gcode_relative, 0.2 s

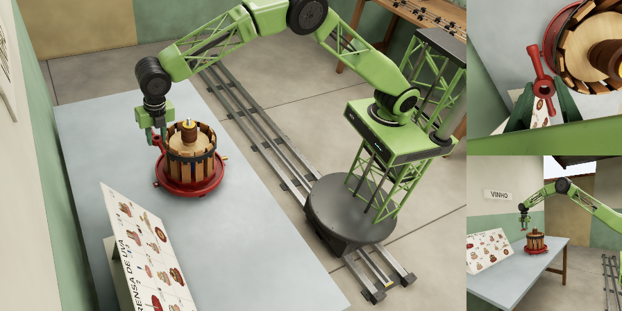R 1060 69 1030, 4 0 -100, -98 -21 -4, 35. Base. Camera 1133 938 1819, -26 -66 -70, -95 31 7

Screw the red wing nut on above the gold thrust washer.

G91 G1 X-35.2 Y-12.5 Z34.0 A0.1 B0.2 C5.2 S21.1
